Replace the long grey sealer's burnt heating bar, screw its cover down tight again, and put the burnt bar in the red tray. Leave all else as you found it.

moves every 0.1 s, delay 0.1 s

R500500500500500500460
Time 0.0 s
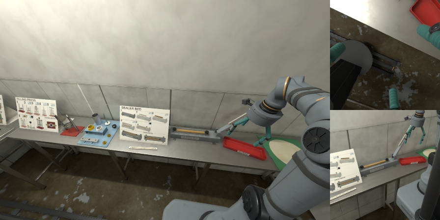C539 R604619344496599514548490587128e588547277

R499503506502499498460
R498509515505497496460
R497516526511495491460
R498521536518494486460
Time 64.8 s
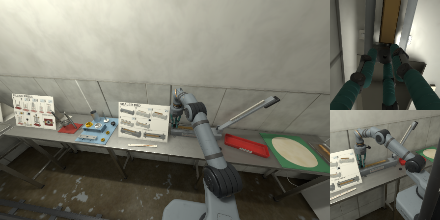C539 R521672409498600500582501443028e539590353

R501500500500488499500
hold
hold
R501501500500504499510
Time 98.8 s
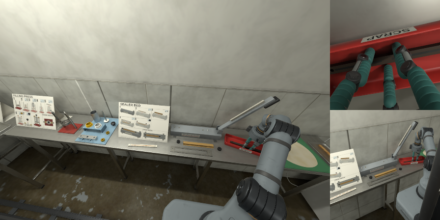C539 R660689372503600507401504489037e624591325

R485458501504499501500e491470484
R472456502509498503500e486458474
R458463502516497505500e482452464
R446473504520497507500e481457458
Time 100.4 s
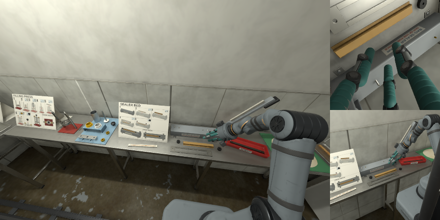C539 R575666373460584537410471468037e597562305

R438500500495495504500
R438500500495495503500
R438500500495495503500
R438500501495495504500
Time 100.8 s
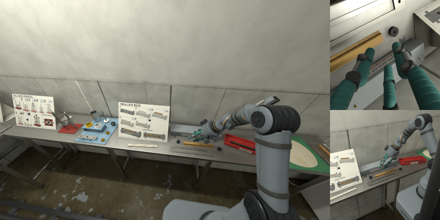C539 R545666372452584525415463464037e581562313

R438500500495495503500
R438499500495495503500
R438500500496495502500
R439500501496495501500
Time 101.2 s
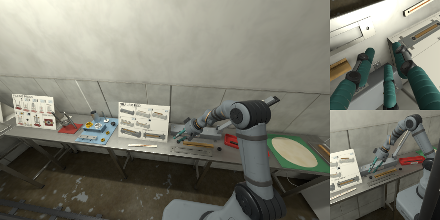C539 R521666372448584516418457461037e570563319

R440500501496496498500
R440500500496496493500
R439501500496496488500
R439503500497496483500
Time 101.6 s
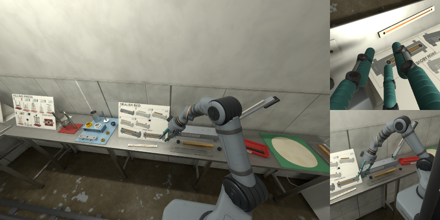C539 R492666371452588506419459458037e545564327

R440506501497497478500
R444510501498497474500
R449515502499498473500
R459521502501499479500
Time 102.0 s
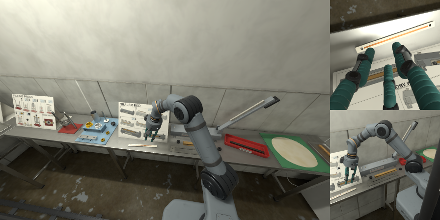C539 R467669371483599499412485455037e510573332

R473526501501499487500
R487524501501499494500
R496517502
R499509501
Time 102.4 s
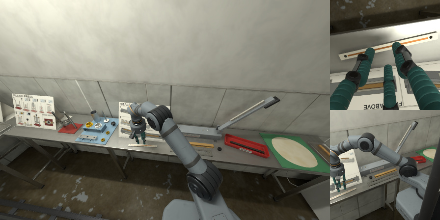C539 R456679371501600499411500454037e495583333

R500504500
hold
hold
hold
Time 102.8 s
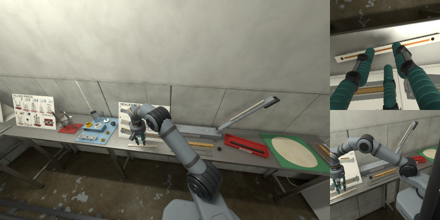C539 R456680371500600500411500454037e496584333

R500508500
R501517500
R501523500500499500500
R500523500
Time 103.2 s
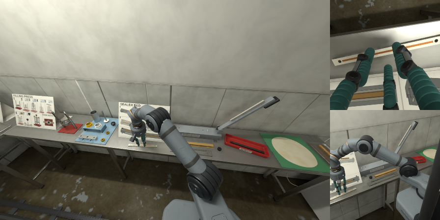C539 R457686371500600500412500453037e495587334

R499518499
R500511500
hold
hold
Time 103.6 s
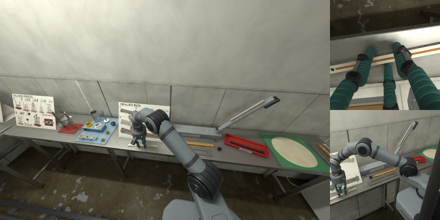C539 R457692371500600500412500453037e494589335

hold
hold
R500500500500500500483
hold
hold
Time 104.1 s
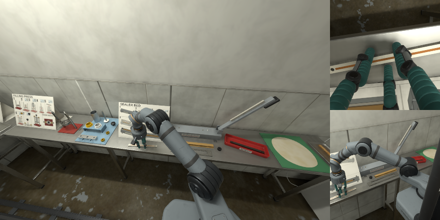C539 R457692371500600500412500453033e494589335

hold
hold
hold
R500498500500500500493
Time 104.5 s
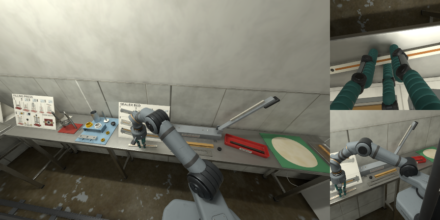C539 R457692371500600500412500453026e494589335

R500489500
R502477500
R509463499
R519453498
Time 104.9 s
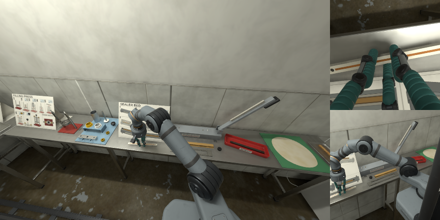C539 R458683371500600501412500453025e497583333

R533456495499501500500
R546464493e541469490
R556476493499501499500
R561486493499501499500
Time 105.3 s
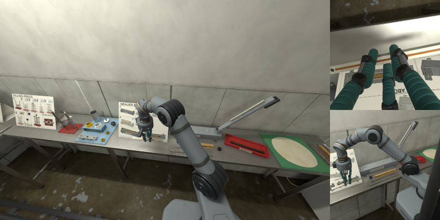C539 R476667369499600501411500454025e513569329

R562494492499501499500
R562498492499501499500
R563499496499502499500
R562499500
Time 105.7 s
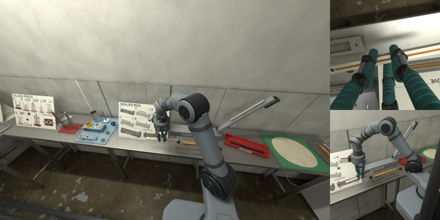C539 R503665367500600501410500455025e532561325

R561500506499501500500
R561501513499501500500
R558500522
R553500530500502499500
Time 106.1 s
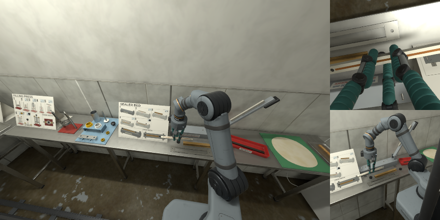C539 R528665373499600500410499457025e548560327

R547500539
R541501545
R536501546501501500500
R532501544
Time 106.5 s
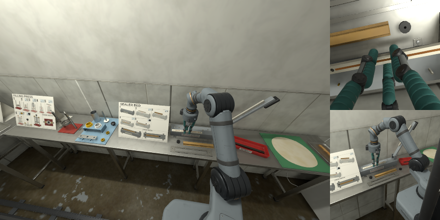C539 R547665391499600499409499458025e556568338

R526500537501501499500
R520501528501501499500
R511504517
R505506507
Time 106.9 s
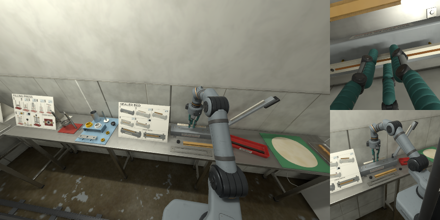C539 R555666403499600499409499459025e559577347

R501504502
hold
hold
hold
R500500500
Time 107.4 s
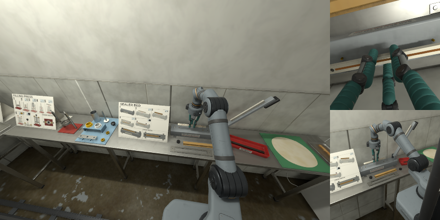C539 R555667404500600500409500459025e559578347

R500502501
R500504501500501500500
R500505500
R499506499
R499505499
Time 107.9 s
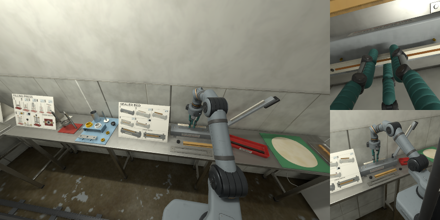C539 R556669404500600500408500460025e559579348

R500505500
R501505500
R500506500
R500505500
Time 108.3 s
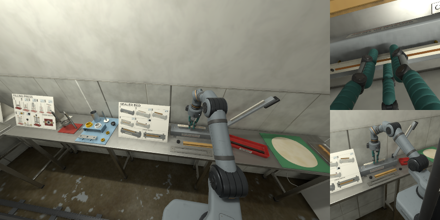C539 R555671404500600500408500460025e559579348

R500505500
R500505500
R500505500
R500505500
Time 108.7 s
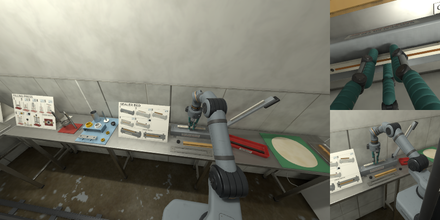C539 R555674404500600500408500460025e559580349

R500505500
R500505500
R500505500
R500506500
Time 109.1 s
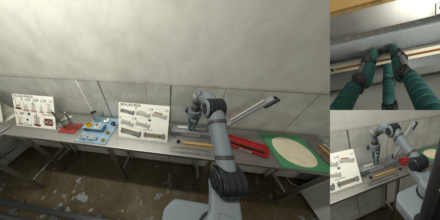C539 R555676404500600500408500460025e559581349

R500504500
hold
hold
R500501501500500500500
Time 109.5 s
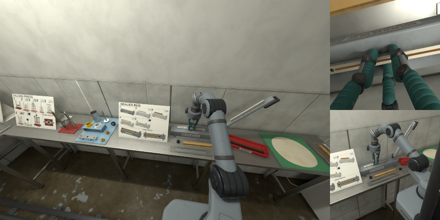C539 R555677404500600500408500460025e559581350

hold
hold
hold
R500500500
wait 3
R500500500500500500512
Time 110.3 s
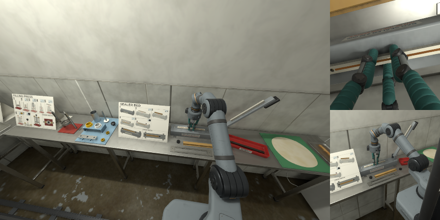C539 R555677404500600500408500460025e559581349

hold
hold
hold
hold
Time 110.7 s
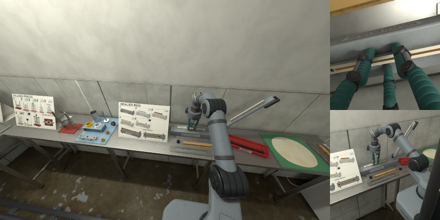C539 R555677404500600500408500460037e559581349

hold
R500493500500500500513
R501485497
R505481487
R509482474
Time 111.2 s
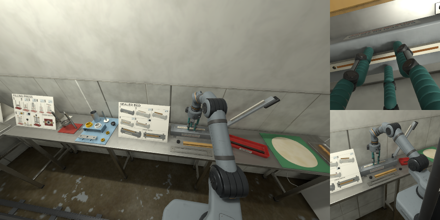C539 R556673403500600501408500460049e560577346

R514488461
R518496453
R517506453
R514514459
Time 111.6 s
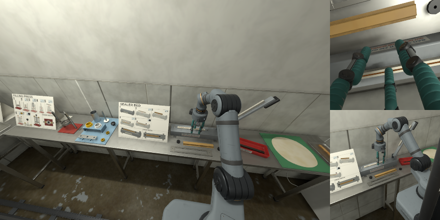C539 R563669387500600502408501460050e566565333

R509521472
R505523485
R502519494
R501513498499499500500
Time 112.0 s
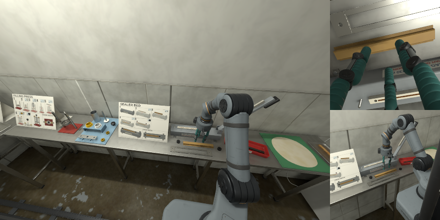C539 R566678376500600501408500460050e568565332

hold
R500502500
hold
hold
